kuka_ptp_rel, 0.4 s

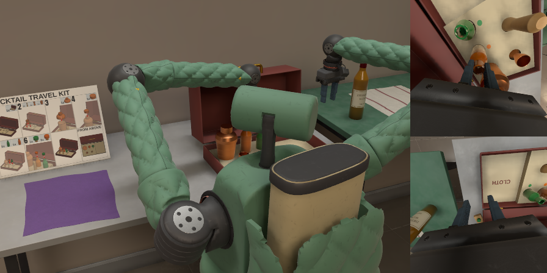R joints 32 123 -23 119 120 -87 12, 453 -636 240, 0 0 -100, 0 100 0, 40. L joints 117 -4 -99 92 -64 79 -46, 577 -337 144, 0 0 -100, -67 74 0, 23. Torso joints 448. Base. Camera -773 709 956, 75 -48 -45, -54 -84 0

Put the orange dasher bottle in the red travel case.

L: PTP_REL {A1 -0.50, A2 -0.14, A3 -0.41, A4 0.25, A5 -0.54, A6 -0.52, A7 0.27}
L: GRIP(0.0)
